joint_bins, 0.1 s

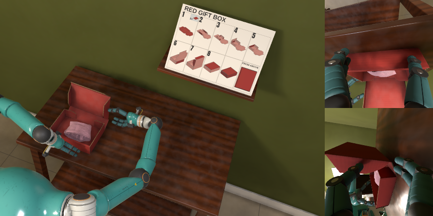R joints 85 44 -20 53 119 -81 94, 675 -109 76, 4 96 -26, 15 -27 -95, 70, tips 0 -44 146, 12 43 147, -12 42 147. L joints 111 49 -65 137 64 -100 5, 433 34 48, 46 -10 -88, 22 98 1, 126, tips 0 75 146, 12 -74 147, -12 -74 147. Torso joints 297. Base. Camera -385 -546 1455, 66 12 -74, 32 -94 13

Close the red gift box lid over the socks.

126 128 123 133 132 136 136 142 128 128 128 128 128 128 128 128 128 128 128 128 128 128 128 128 255 128 128 128 128 128 128 128 128 128 128 128 128 128
